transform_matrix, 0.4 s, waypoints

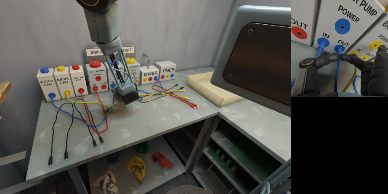R 824 -69 847, 85 -40 -34, -25 -87 42, 2, tips 0 -14 157, 30 117 164, 0 11 160, -30 110 168. Camera 119 391 1332, 59 -58 -56, -67 -74 7
matrix: 0.466 -0.246 0.850 0.824 0.278 -0.872 -0.404 -0.069 0.840 0.424 -0.338 0.847; gripper: 0.002; thumb: 0.000 -0.014 0.157; index: 0.030 0.117 0.164; middle: 0.000 0.011 0.160; ring: -0.030 0.110 0.168

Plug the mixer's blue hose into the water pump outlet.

matrix: 0.466 -0.263 0.845 0.836 0.270 -0.867 -0.419 -0.076 0.843 0.423 -0.333 0.848; gripper: 0.000; thumb: 0.000 0.001 0.149; index: 0.030 0.115 0.165; middle: 0.000 -0.012 0.146; ring: -0.030 0.108 0.169
